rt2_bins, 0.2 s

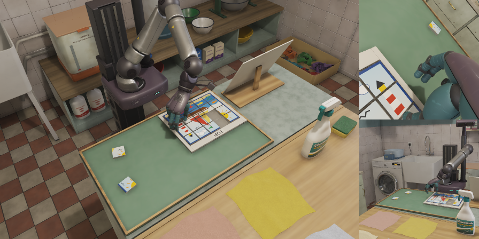R 483 11 73, 2 -7 -100, 36 -93 8, 57, tips 15 10 125, 24 82 125, 6 83 126, -10 41 66, -22 39 59. Base. Camera 1216 -446 950, -60 37 -70, 57 82 -5

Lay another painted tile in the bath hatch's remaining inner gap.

0 121 88 128 131 129 161 103 128 128 128 128 128 128 128 128 128 128 128 128 128 128 128 128 128 128
